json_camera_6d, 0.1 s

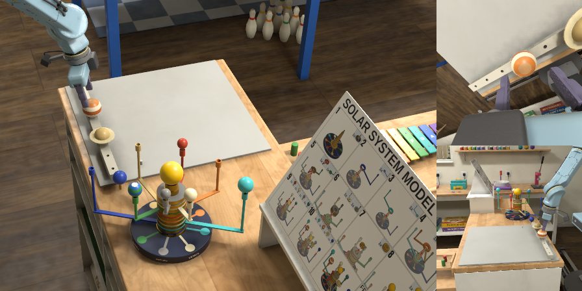R -336 -152 1881, 15 74 65, 1 66 -75, 62. Base. Camera 1236, 4 -75 -66
{"arm": {"position": [-0.336, -0.152, 1.881], "rotation": [0.988, -0.123, -0.093, 0.011, 0.659, -0.752], "gripper": 0.062}, "base": [0.000, 0.000, 0.000]}

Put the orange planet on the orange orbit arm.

{"arm": {"position": [-0.333, -0.135, 1.897], "rotation": [0.988, -0.123, -0.092, 0.012, 0.659, -0.752], "gripper": 0.062}, "base": [0.000, 0.000, 0.000]}
